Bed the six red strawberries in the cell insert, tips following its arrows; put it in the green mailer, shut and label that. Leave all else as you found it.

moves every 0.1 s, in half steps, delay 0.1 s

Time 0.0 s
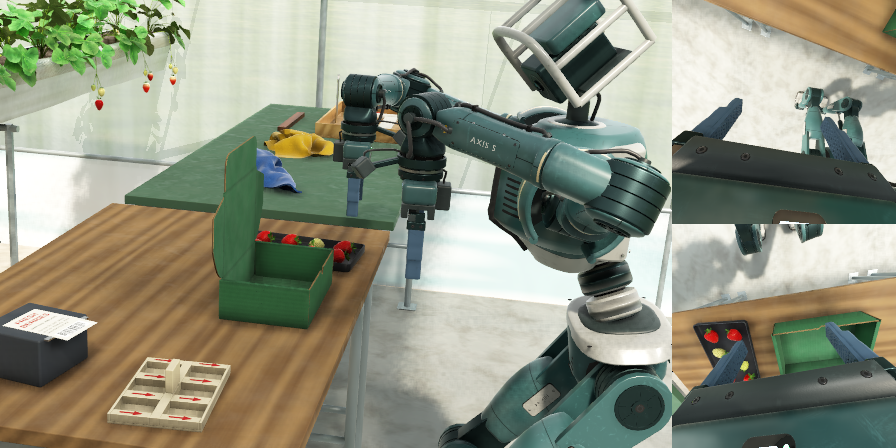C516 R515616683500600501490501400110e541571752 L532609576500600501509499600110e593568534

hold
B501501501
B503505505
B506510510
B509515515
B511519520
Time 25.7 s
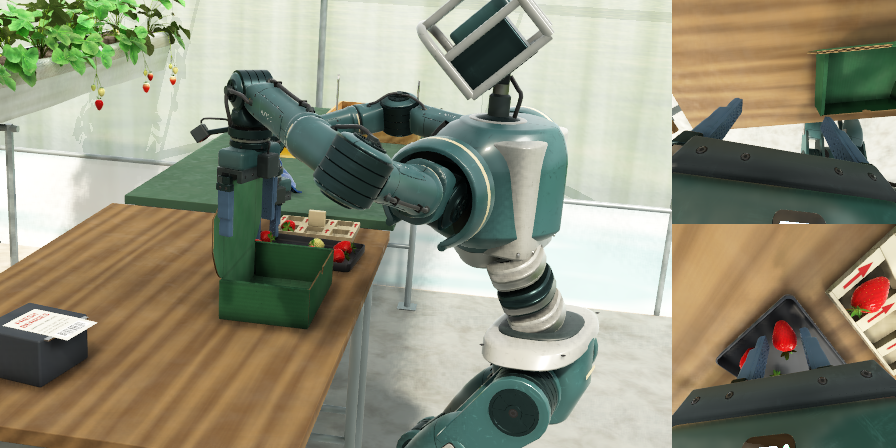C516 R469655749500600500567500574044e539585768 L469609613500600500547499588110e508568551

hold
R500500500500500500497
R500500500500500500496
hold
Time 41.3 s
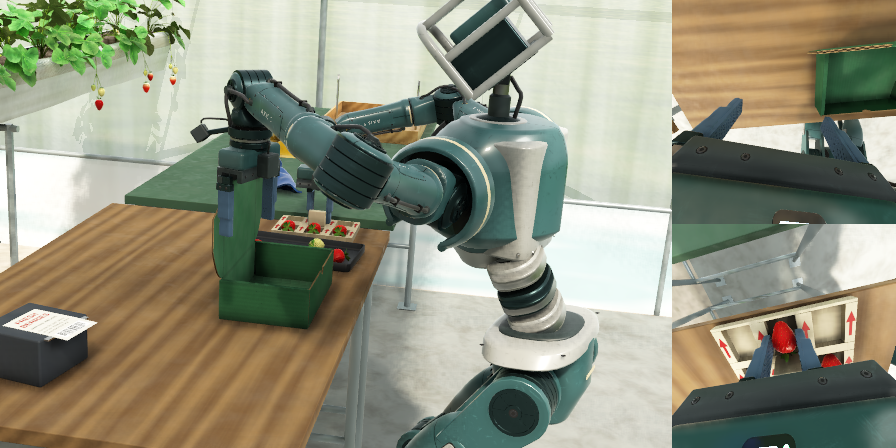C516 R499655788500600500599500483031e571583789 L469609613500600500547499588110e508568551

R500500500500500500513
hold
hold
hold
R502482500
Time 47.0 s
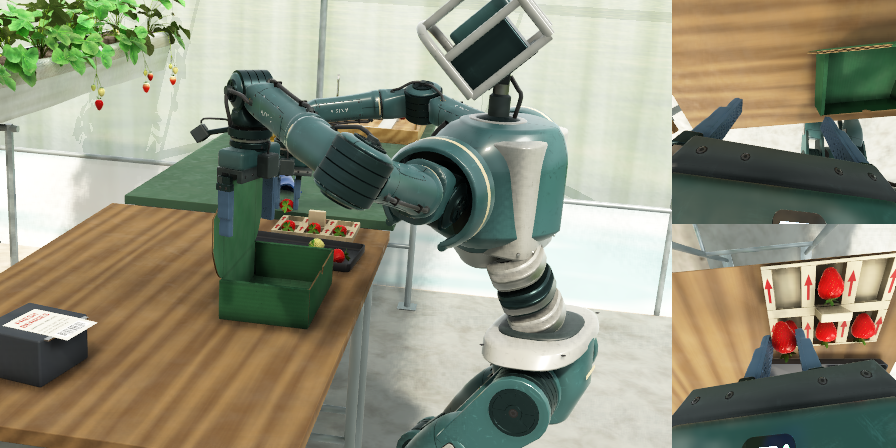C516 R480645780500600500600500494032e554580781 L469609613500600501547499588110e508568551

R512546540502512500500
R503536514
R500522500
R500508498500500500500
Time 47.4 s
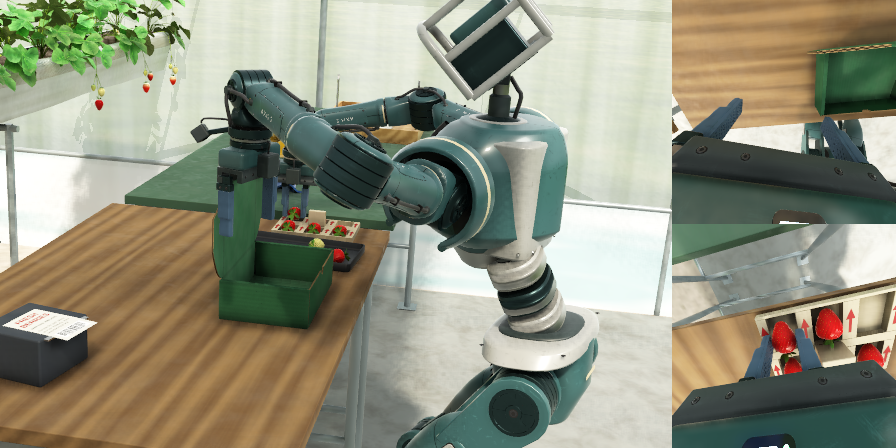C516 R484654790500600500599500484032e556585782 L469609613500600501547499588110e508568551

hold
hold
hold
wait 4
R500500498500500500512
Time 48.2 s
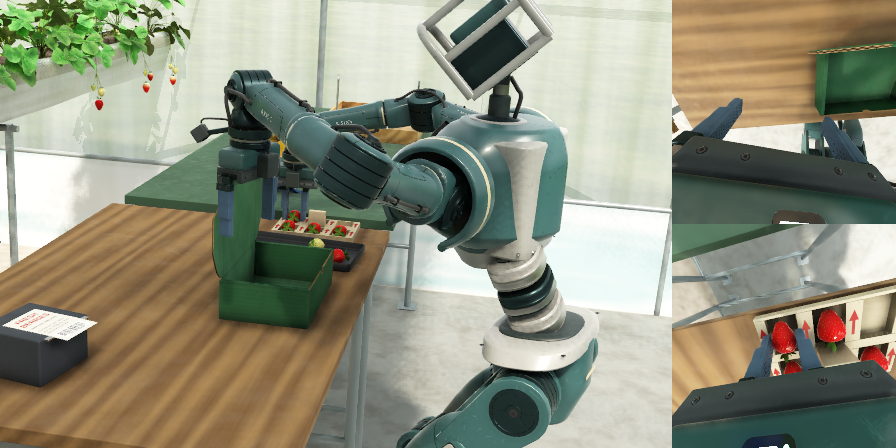C516 R484655790500600500599500484032e556585782 L469609613500600500547499588110e508568551

hold
hold
hold
R500480500500498500500
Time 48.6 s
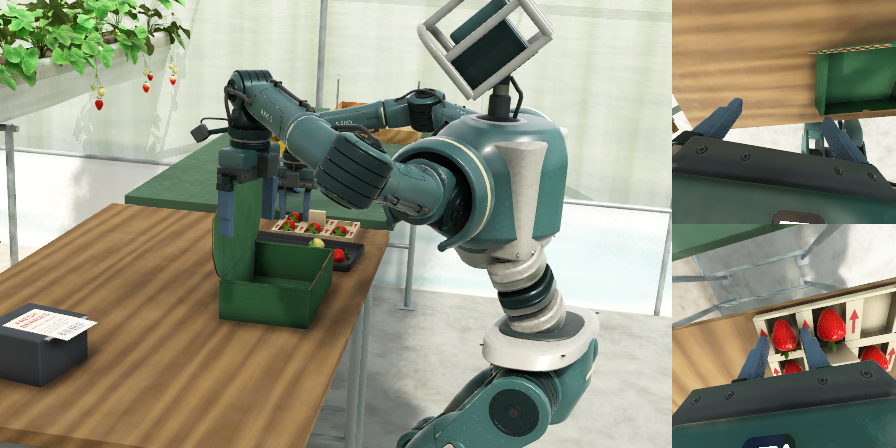C516 R484655790500600500599500484044e556585782 L469609613500600500547499588110e508568551

R501448496500496500500
R509428474500476500500
R523434440500446500500
R532458414500422500500
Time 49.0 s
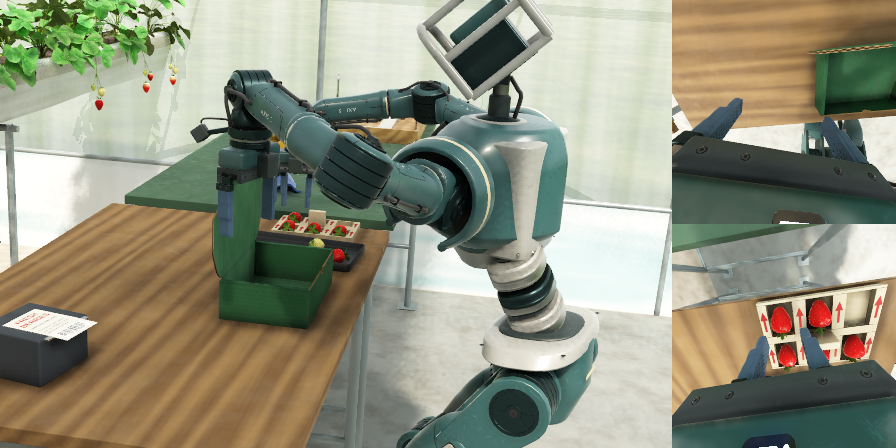C516 R485644786500600500600500496044e558580783 L469609613500600500547499588110e508568551

R537480401500410500500
R538496396500406498500
R538500396498406498500e509490502
R538500394498404498500
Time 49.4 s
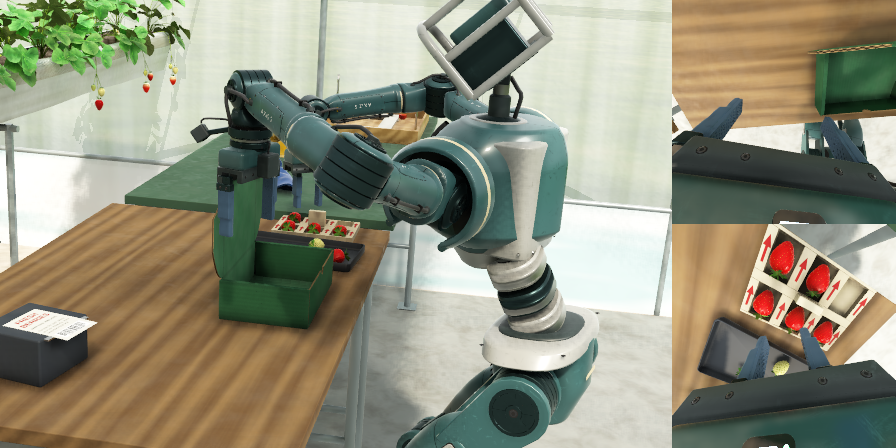C516 R494640763500600500576500565044e564576785 L469609613501600500547499588110e508568551

R540500394498404500500
R540502396500406500500
R538500396500406500500
R538504396500408498500
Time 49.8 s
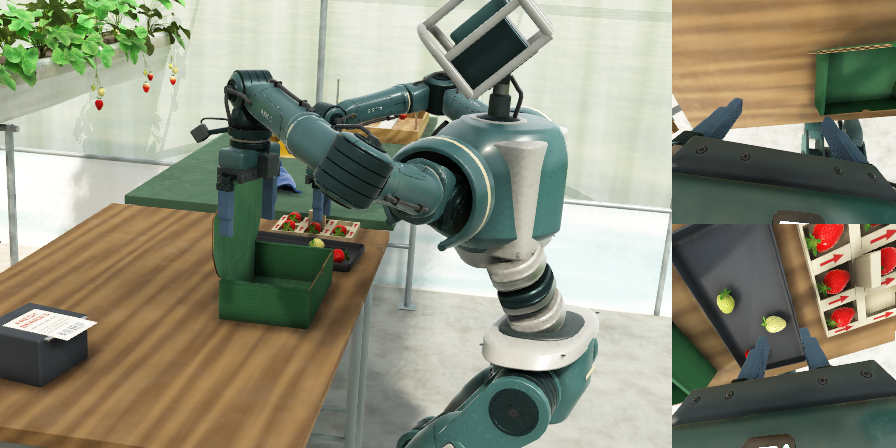C516 R501640743499600501524499597044e563575784 L469609613500600500547499588110e508568551

R538508396498406498500e465496478
R532522416498422500500
R520540447498450500500
R511542473500476498500
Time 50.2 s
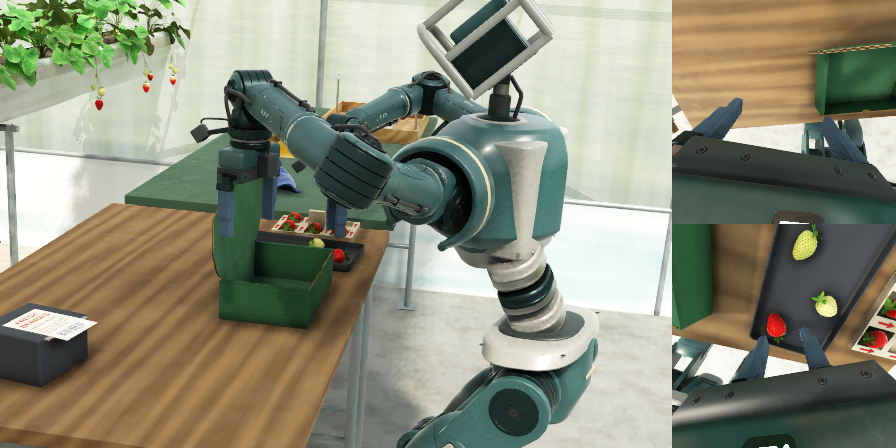C516 R508643724499600500464499593044e556575781 L469609613500600501547499588110e508568551

R504522489500492500500
R501506496
hold
hold
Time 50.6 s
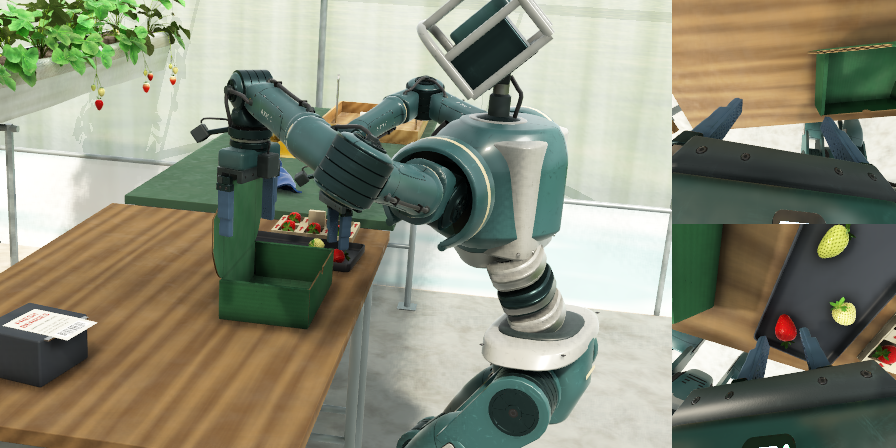C516 R509648722500600500458500591044e553578779 L469609613500600500547499588110e508568551

hold
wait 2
R501518504500510500500
R501536504500520500500
R501540504500516498500
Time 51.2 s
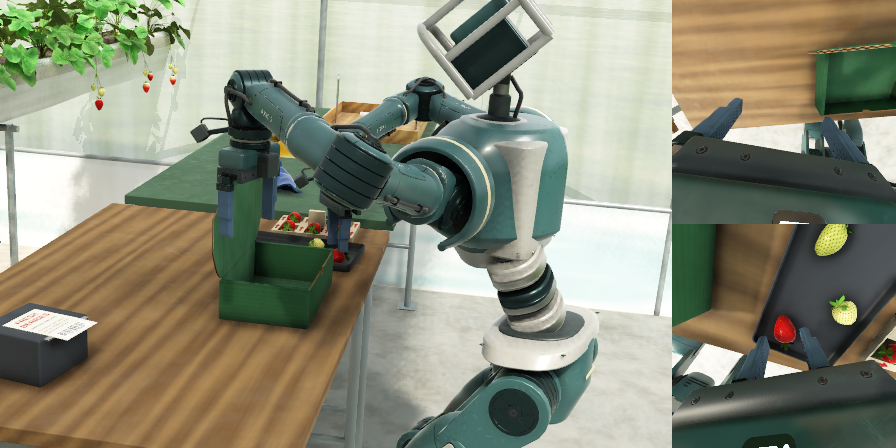C516 R509650722500600500462500593044e554578780 L469609613500600501547499588110e508568551

R500532500
R502518500
hold
R500500500
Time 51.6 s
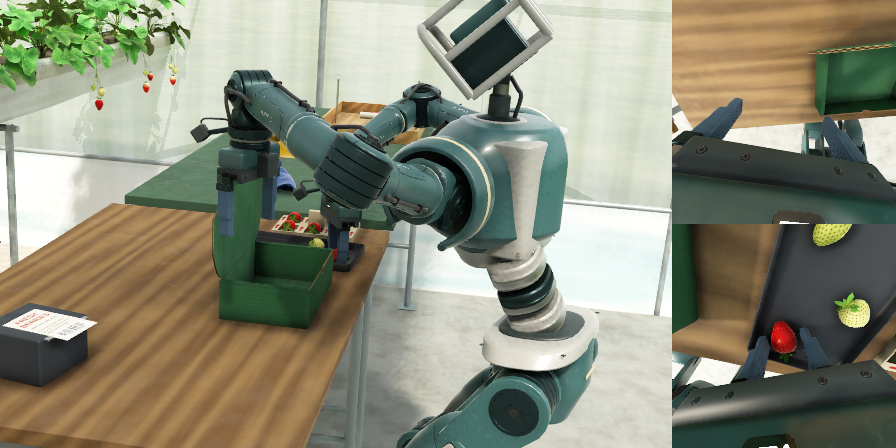C516 R509656722500600500467500594044e553582780 L469609613500600501547499588110e508568551

R500500500500500502497
hold
R500500500500500500500
R498500500500500500497
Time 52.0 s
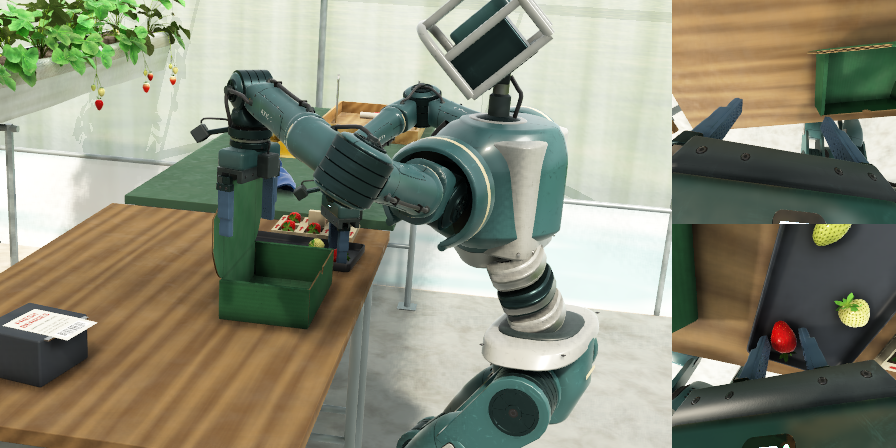C516 R509656722500600500467500594041e553582780 L469609613500600501547499588110e508568551

hold
R500500500500500500497
hold
R500500500500500500497
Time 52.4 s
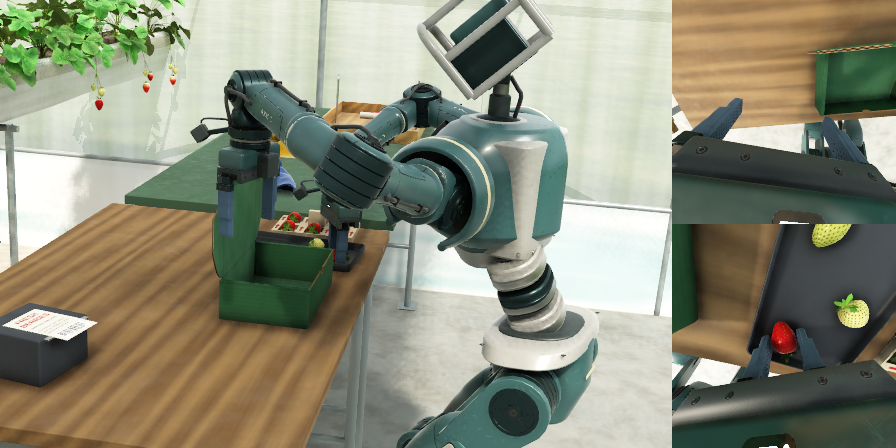C516 R509656722500600500467500594035e553582780 L469609613500600500547499588110e508568551

hold
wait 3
R500500500500500500497
R500500500500500500496
hold
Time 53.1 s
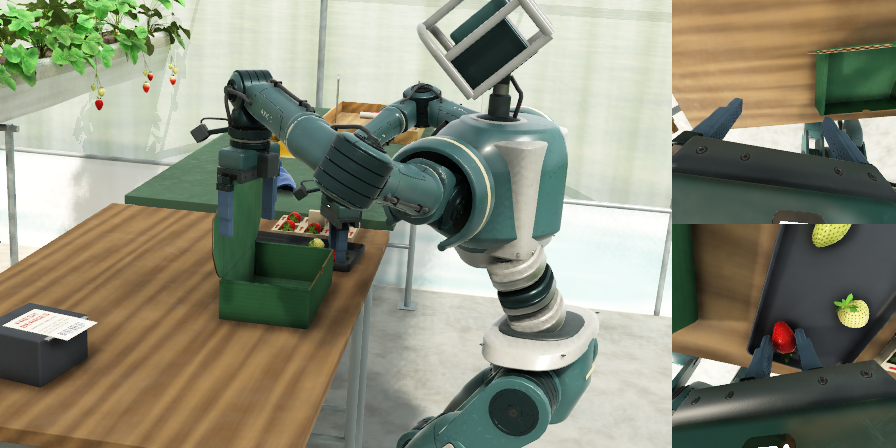C516 R509656722500600500467500594031e553582780 L469609613500600500547499588110e508568551

hold
R502468508500508500500
R502440520500520498496
R502442553500550500509
R504464583500578500500e564478532
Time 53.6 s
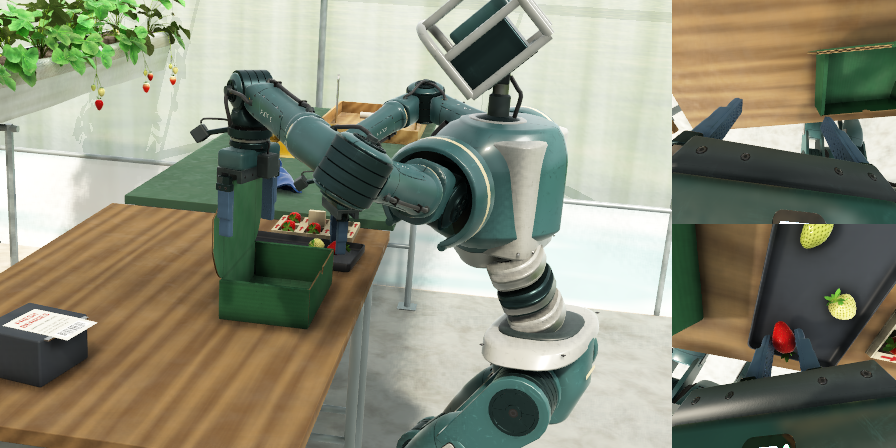C516 R509649724500600500473500596029e555579781 L469609613500600501547499588110e508568551

R506482601500592500497
R506494601500594500509
R506500601500596498500
R506500603500598498500
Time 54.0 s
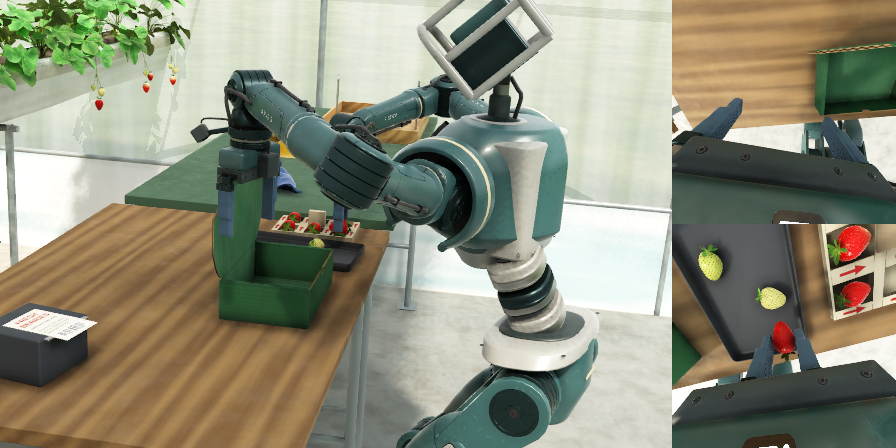C516 R510644743500600500535500594029e569577788 L469609613500600501547499588110e508568551

R508502602502596500500e552502516
R506502601502596500500e547500513
R506500603502596500500e541502510
R506504599502594500500
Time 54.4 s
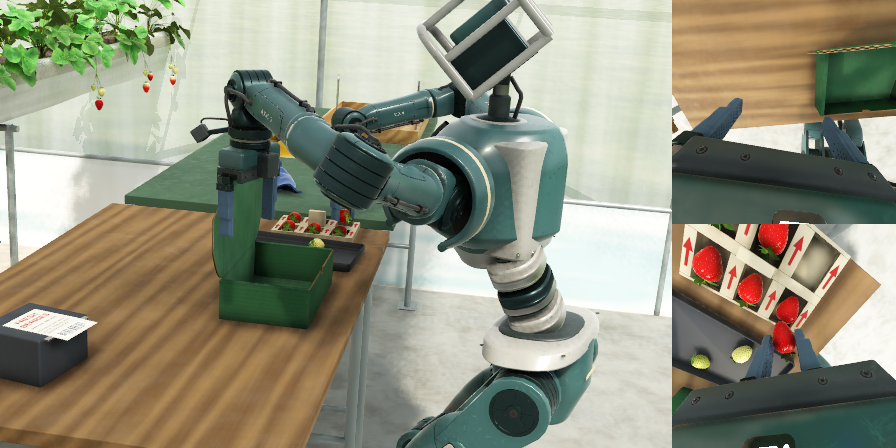C516 R512645765500600499588500548030e581578791 L469609613500600501547499588110e508568551

R505524587502584500500
R506544568500566500500
R504546542500538500500
R501538516500514500500
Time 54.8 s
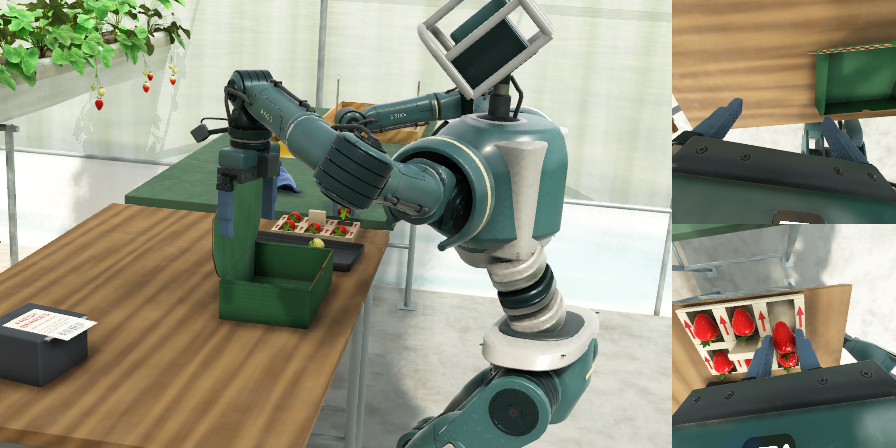C516 R513649783500600500599500489030e586581793 L469609613500600501547499588110e508568551

R500522502
R500508498
hold
hold
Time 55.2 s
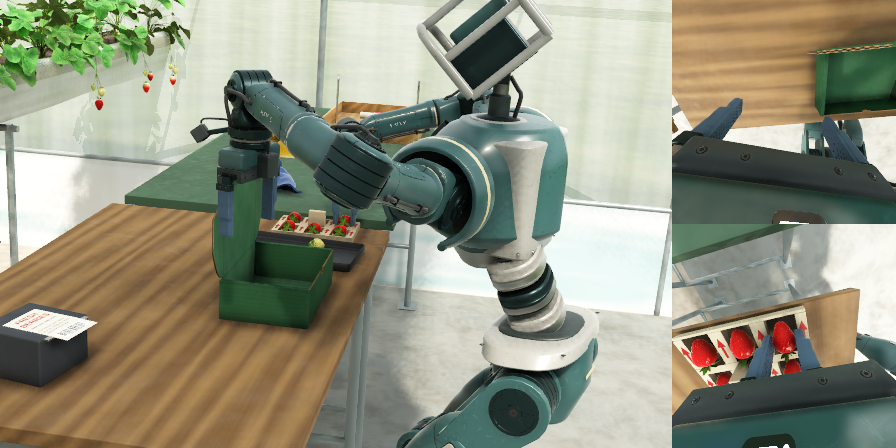C516 R514655785500600499599500483030e586583793 L469609613500600501547499588110e508568551

hold
R500500500500500500514
hold
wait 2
R498482500500496500500
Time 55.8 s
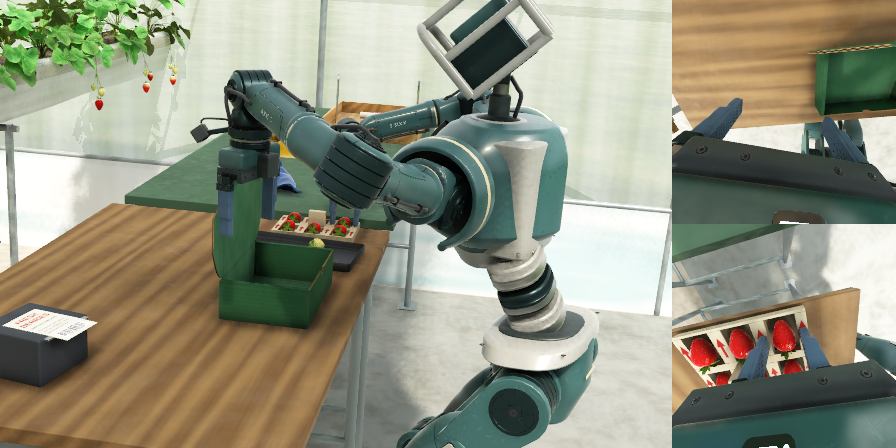C516 R513655785500600500599500483044e586583793 L469609613500600500547499588110e508568551

R498448500500490500500
R493436497500466500514
R487452495500426500500e491482496
R480474494502398500500e485486495
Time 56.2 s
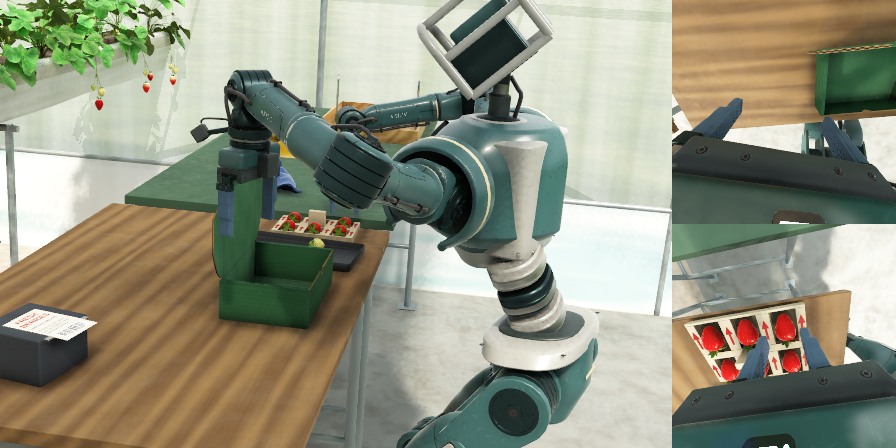C516 R513646785500600500600500494047e586580793 L469609613500600501547499588110e508568551

R480488494500390500500e481496496
R480494492500388500500e481498496
R480498494500386500500
R478500494500386500500
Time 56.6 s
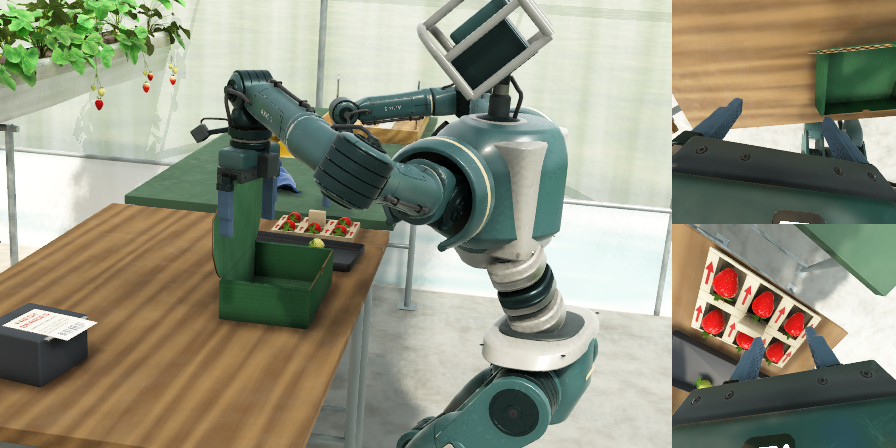C516 R509643783500600500576500565058e582579792 L469609613500600500547499588110e508568551

R480502494500388500500
R480502494500388500500
R480500492500388502500
R480500492500388502500e483500495
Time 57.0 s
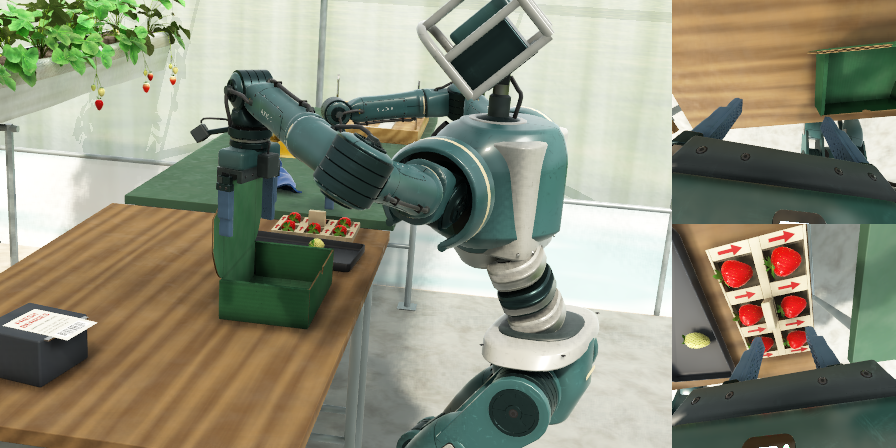C516 R505643782500600500503500600058e578580791 L469609613500600500547499588110e508568551

R480500494500386500500e480498494
R478500494500386500500e480502494
R480500494500388500500e478506494
R482500493500398500500e485504495
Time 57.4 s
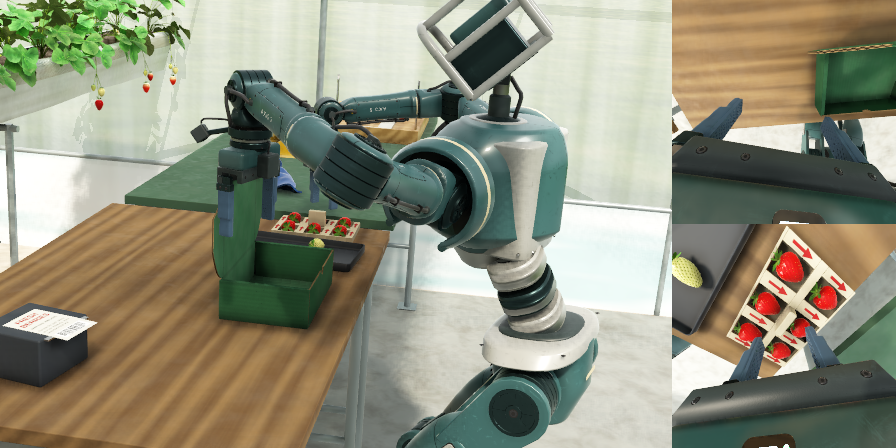C516 R500643781500600500429500571058e574581790 L469609613500600501547499588110e508568551

R487500495500418500500
R491500498500448500500
R496500499500476500500
hold
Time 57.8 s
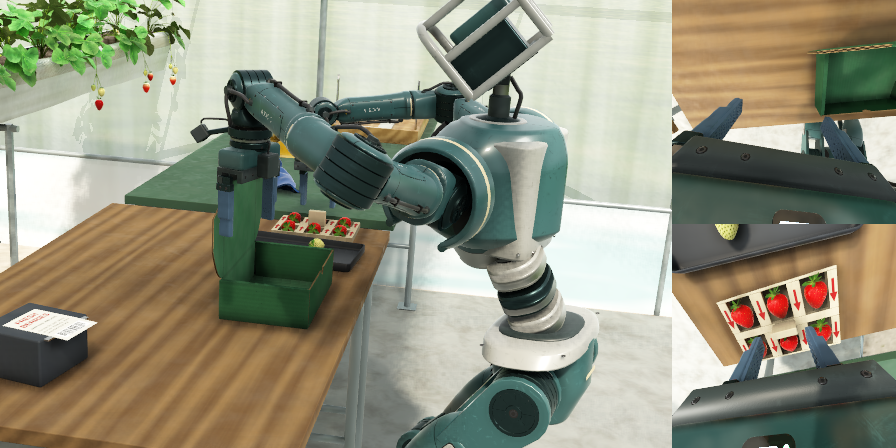C516 R497642780500600500402500519058e571582789 L469609613500600501547499588110e508568551

hold
hold
hold
R500522502500500500497
R500544502
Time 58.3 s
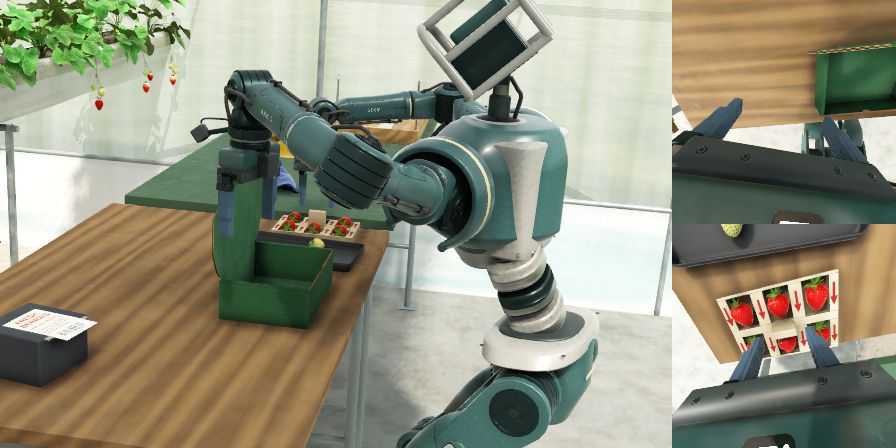C516 R497643780500600500401500516058e571582789 L469609613500600500547499588110e508568551

R502548502500500500497
R500534500500500500497
R500516498
hold
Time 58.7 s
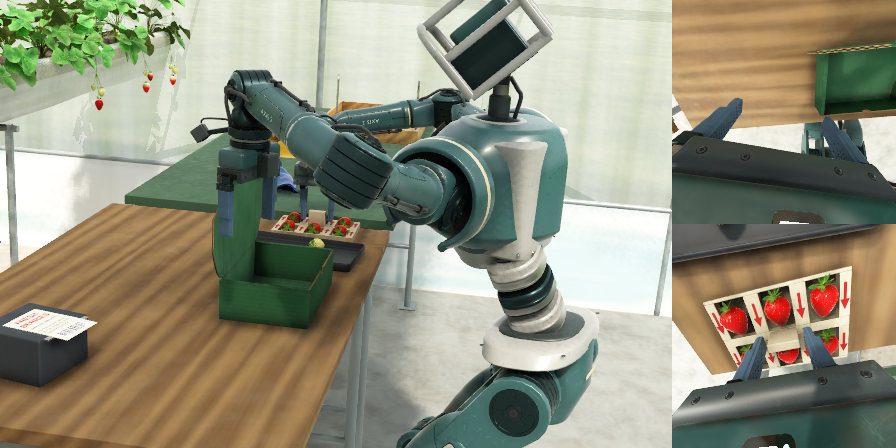C516 R497651780500600500401500516052e570585789 L469609613500600500547499588110e508568551

R500500500
R500500500500500500497
hold
R500500500500500500497
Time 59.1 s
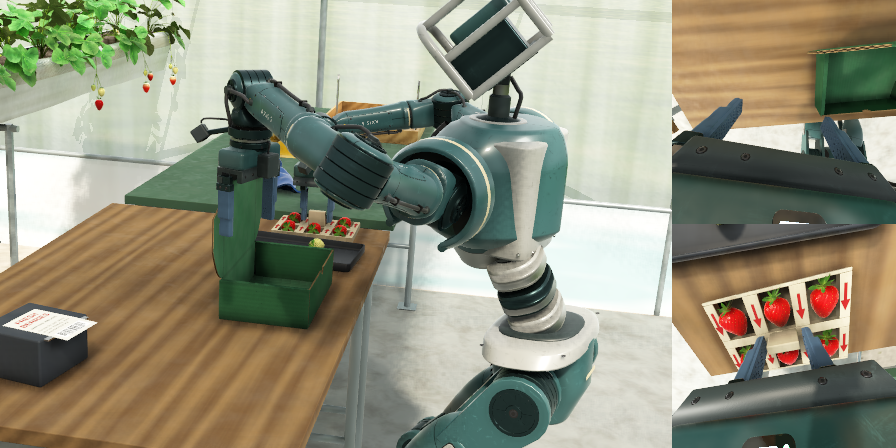C516 R497651780500600500401500516049e570585789 L469609613500600500547499588110e508568551

hold
R500500500500500500497
hold
R500500500500500500497
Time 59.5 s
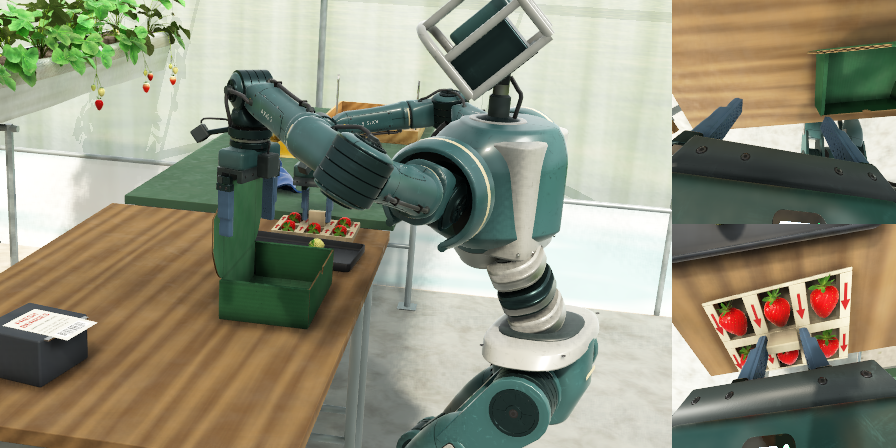C516 R497651780500600500401500516043e570585789 L469609613500600500547499588110e508568551

hold
R500500500500500500497
hold
hold
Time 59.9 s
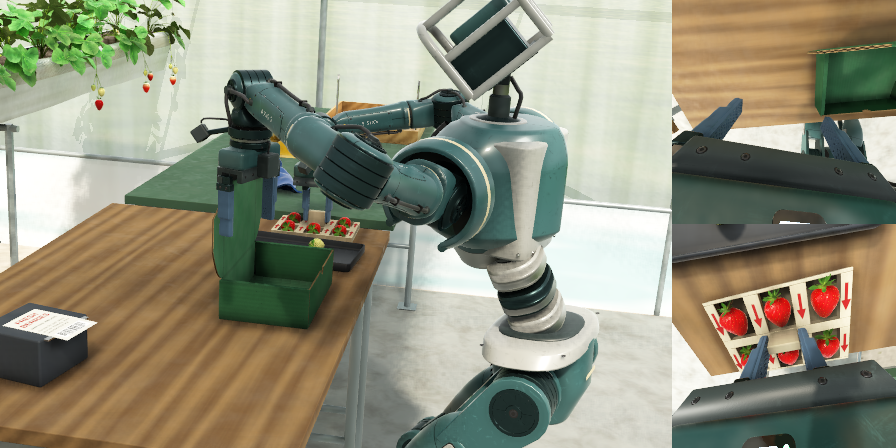C516 R497651780500600500401500516040e570585789 L469609613500600500547499588110e508568551

hold
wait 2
R500462500
R502422500500498500500
R509390494500480502500
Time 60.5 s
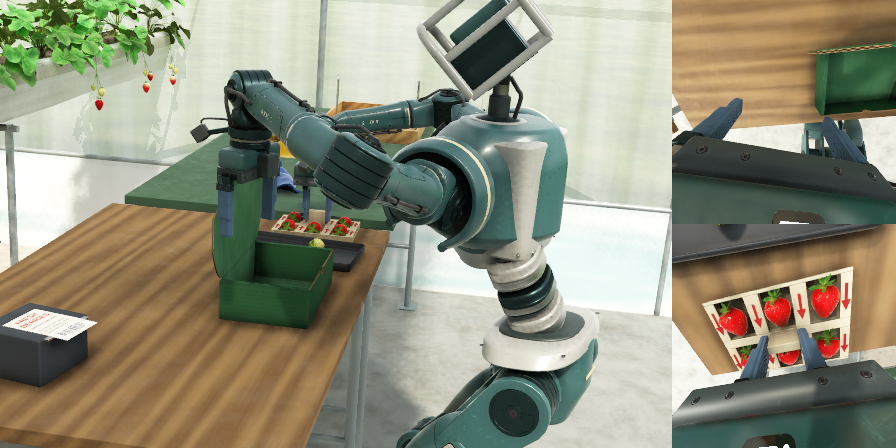C516 R497649780501600500401501516039e570585789 L469609614501600500547499588110e508568551

R522390487500458500500e525456501
R540418478500426500500e536466505
R555456471500402500500e547486511
R563484467500390500500e547502513
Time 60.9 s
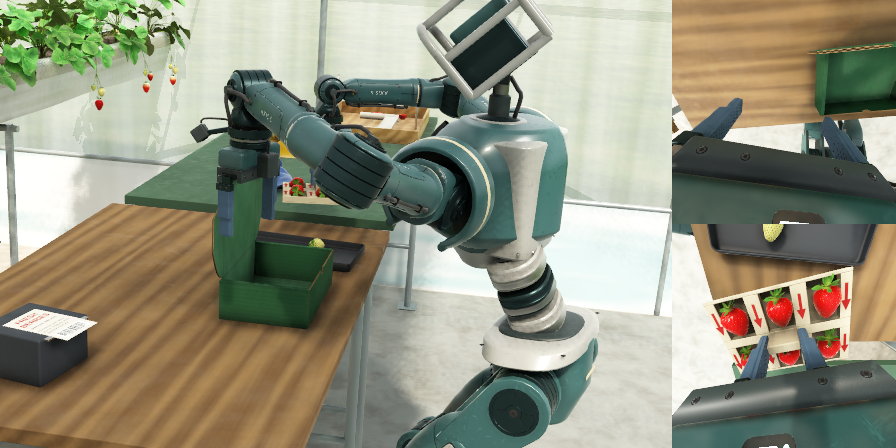C516 R504628776500600500403500476039e578576791 L469609613501600501547499588110e508568551

R559494468500390500500e545506511
R549500472500408500500e538506509
R539500480500430498500
R520500490500462498500
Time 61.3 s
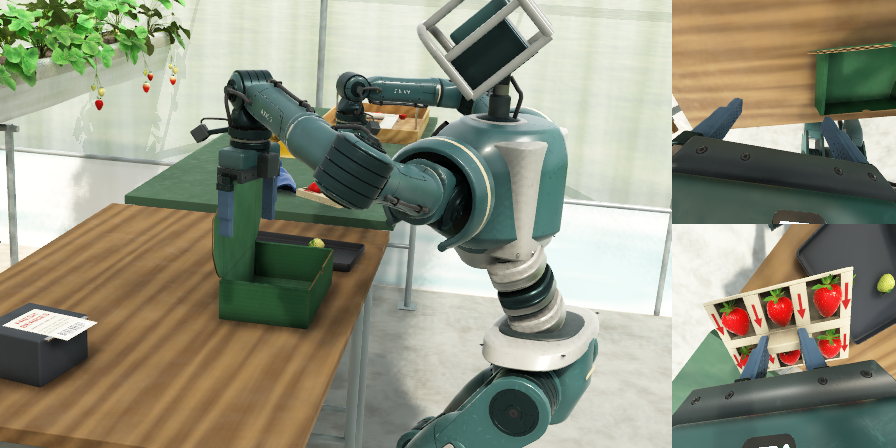C516 R515626770499600500443500418039e587577792 L469609613501600501547499588110e508568551

hold
hold
R500498500
B499500501
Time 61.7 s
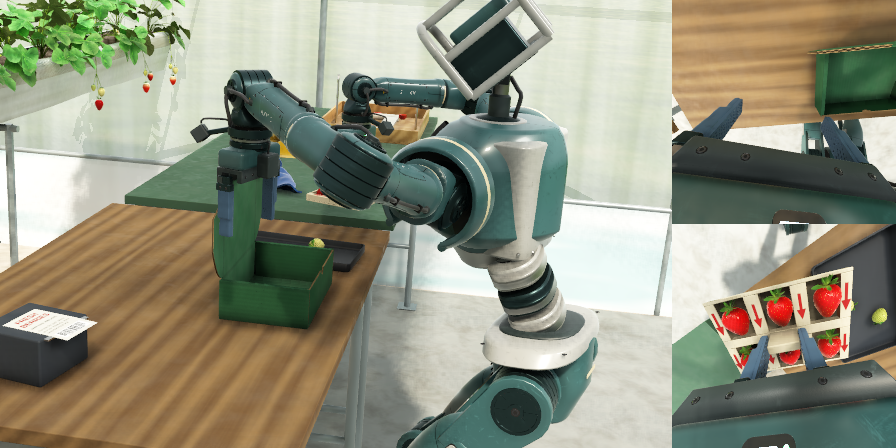C516 R517627769500600500452500412039e587578793 L469609613500600500547499588110e508568551

B493501510
B483503526
B470505544
B460506557
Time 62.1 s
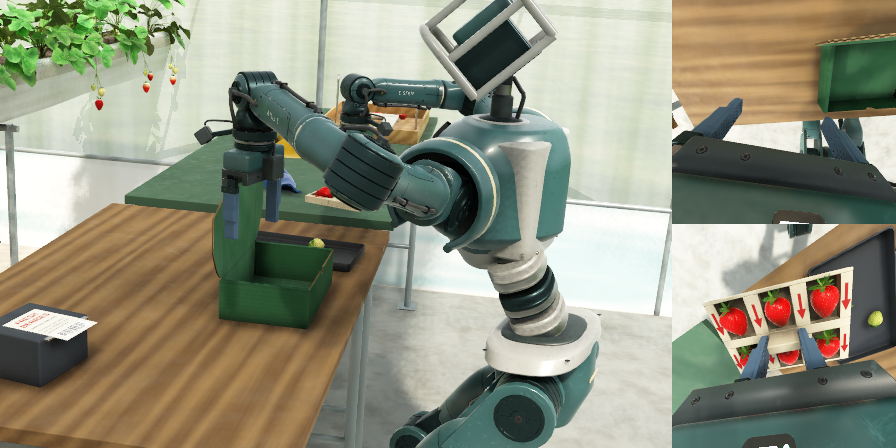C516 R516627766500600500455500411039e585578791 L473609608501600500545500590110e514568547

B455506564
B455505565
B459505560
B467504549
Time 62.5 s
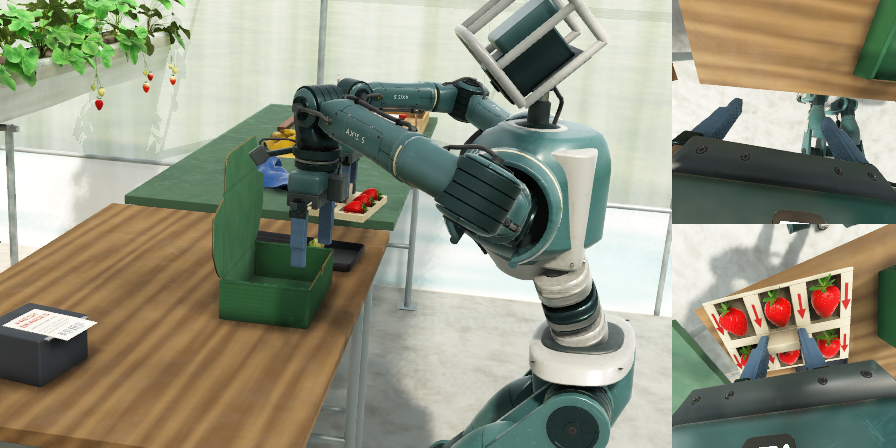C516 R513626741500600500472500404039e577578779 L499609579500600501528499596110e551568526

B478503534
B490501516
hold
hold
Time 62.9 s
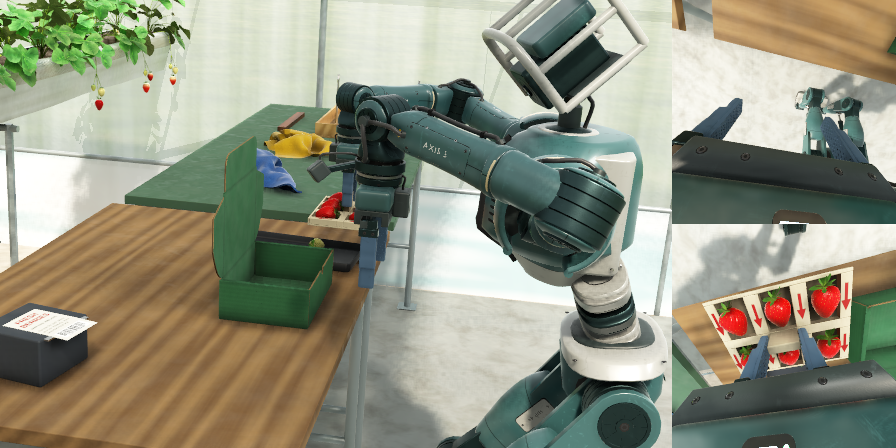C516 R514626727500600500482500402039e573578772 L517609565500600501517499598110e574569518

hold
hold
hold
hold
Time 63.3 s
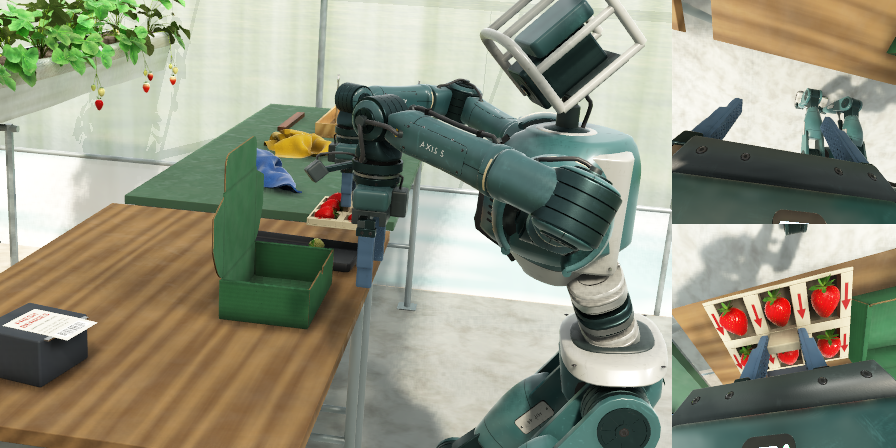C516 R513626728500600500482500402039e573578772 L516609565500600501518499598110e573568518

R485500470
R469500436
R455500406
R448500395
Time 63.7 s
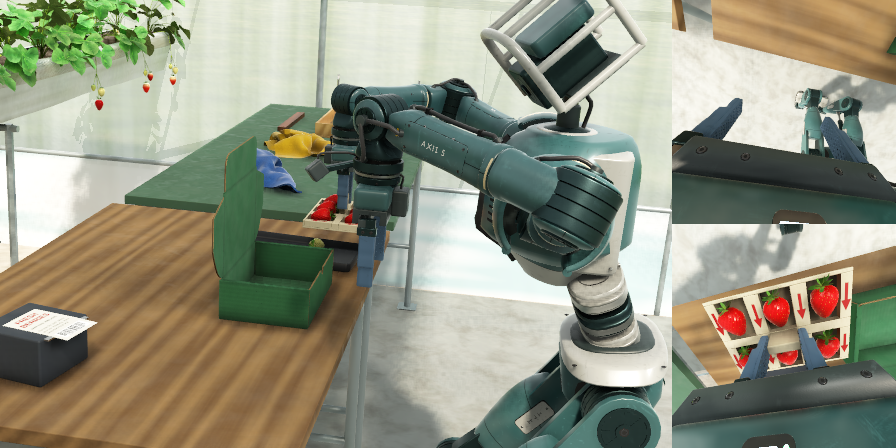C516 R510627722500600500482500402039e567577769 L516609565500600501518499598110e573568518

R447502389e417482423
R445502387
R447500387
R447502389
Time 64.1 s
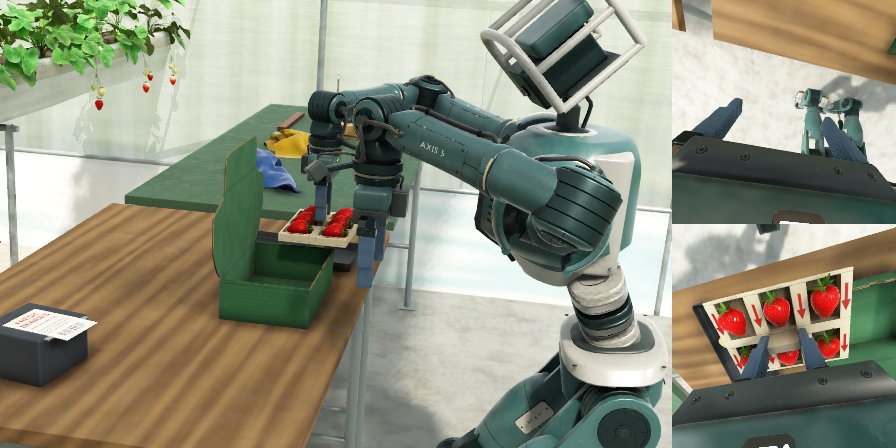C516 R499627699501600501482501402039e549574753 L516609565500600500518499598110e573568518

R445502389498498502500
R447502391
R456500410
R468500434
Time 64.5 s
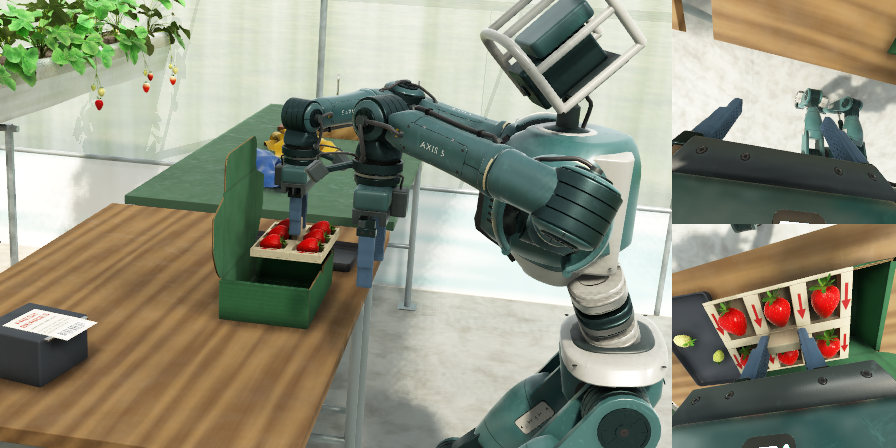C516 R487628676501600500483500402039e536575732 L516609565500600500518499598110e573568518

R482500466
R493500487
R498498500
hold
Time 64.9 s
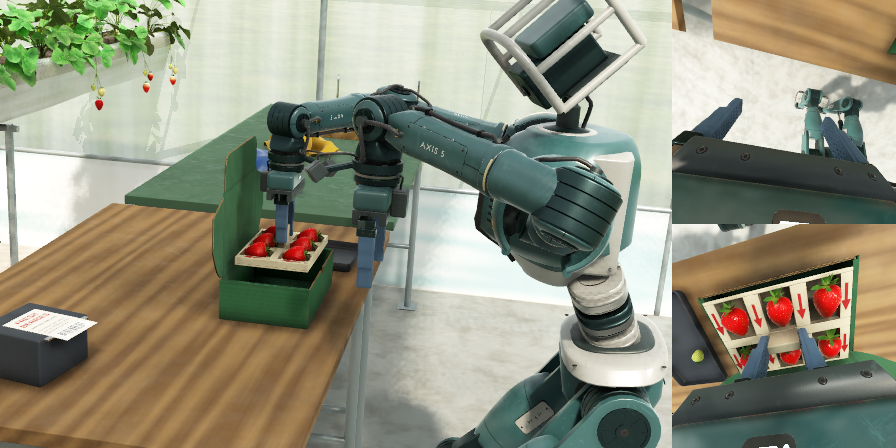C516 R483628666500600500483500402039e532576722 L516609565500600501518499598110e573568518

hold
hold
hold
R500498502
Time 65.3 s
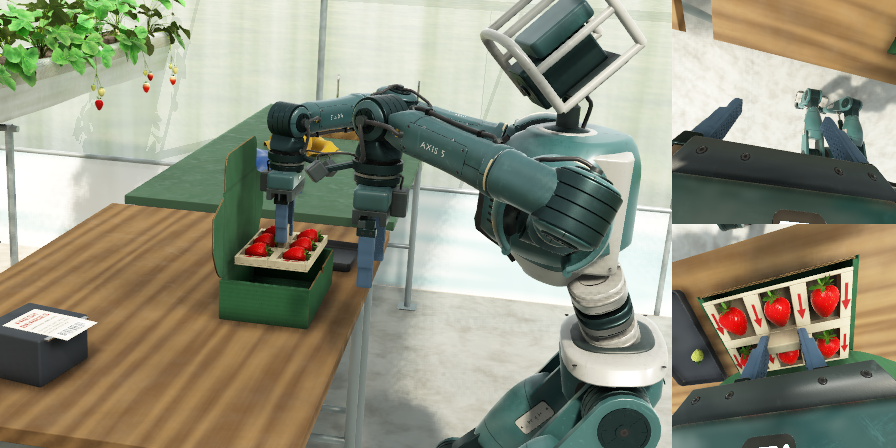C516 R483628666500600500483500402039e532576722 L516609565500600501518499598110e573568518

hold
R500500502
hold
hold
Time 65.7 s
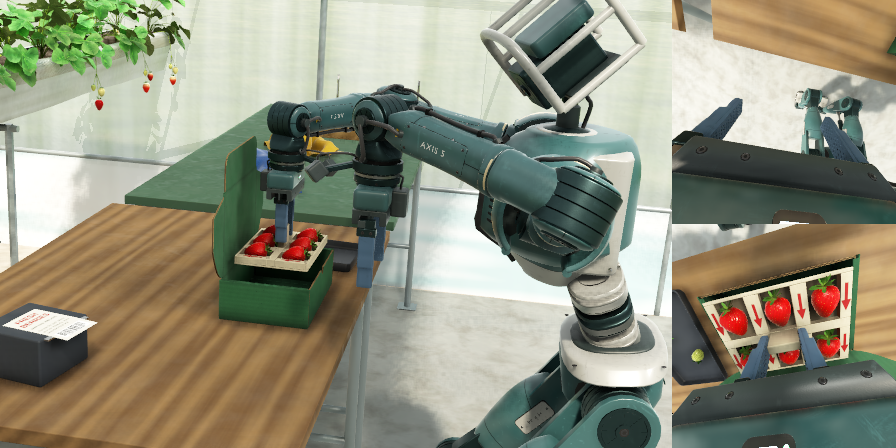C516 R483628667500600500483500402039e532576722 L516609565500600501518499598110e573568518

R492522501
R484546502500498500500
R486562502
R494566501
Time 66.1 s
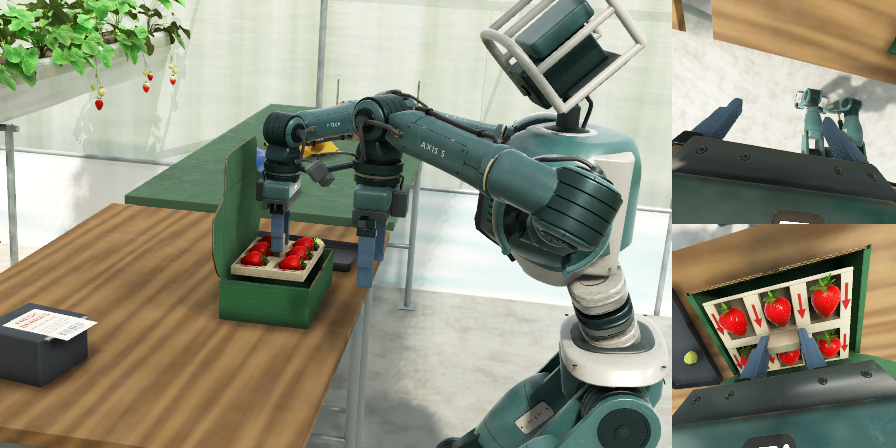C516 R480634667500600500483500401039e532578722 L516609565500600501518499598110e573568518

R496566502e496524498
R496560502e496524498
R496544500
R496530500
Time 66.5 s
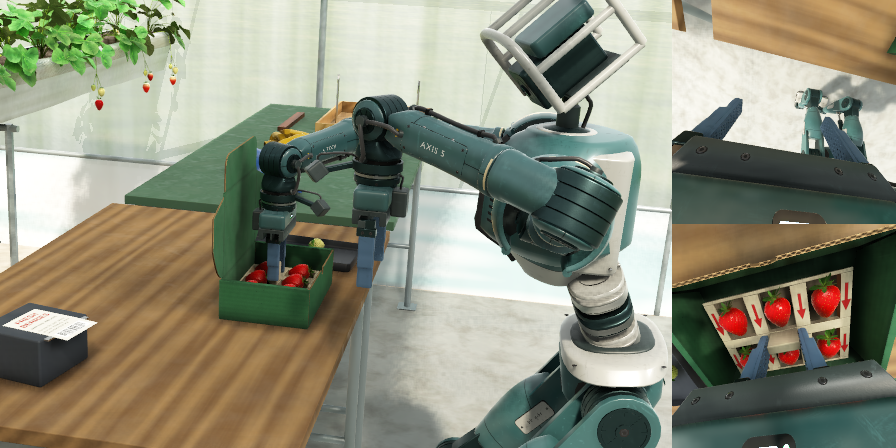C516 R479649667500600499483499401039e531586721 L516609565500600501518499598110e573568518

R498516500
hold
hold
R500500500500500500517
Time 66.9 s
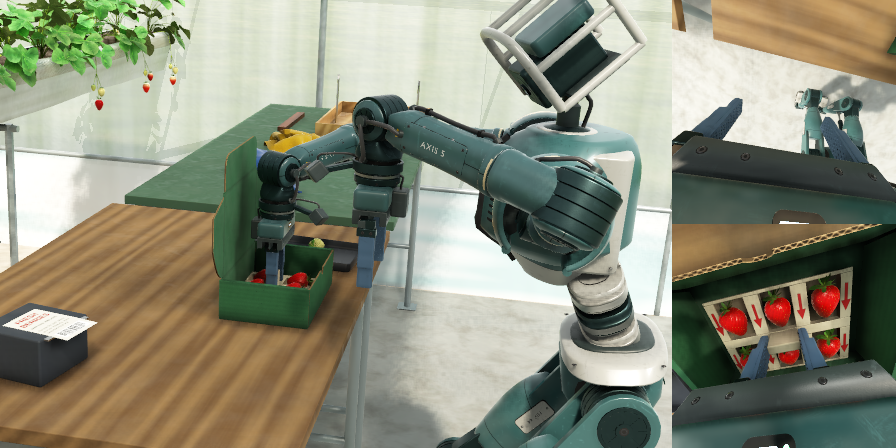C516 R479651667500600500483500401039e530587721 L516609565500600501518499598110e573568518

hold
hold
hold
hold
hold
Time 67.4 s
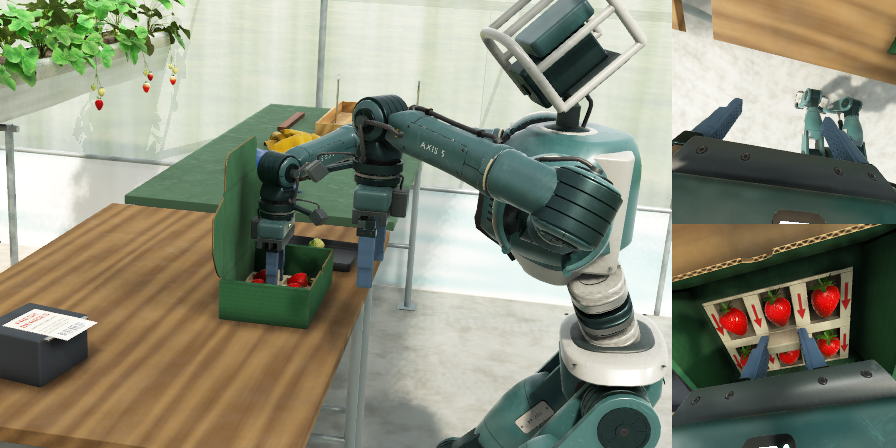C516 R479651667500600500483500401041e530587720 L516609565500600501518499598110e573568518

hold
hold
R502482500 L500500500500500500460
R508448501 L500500500500500500460
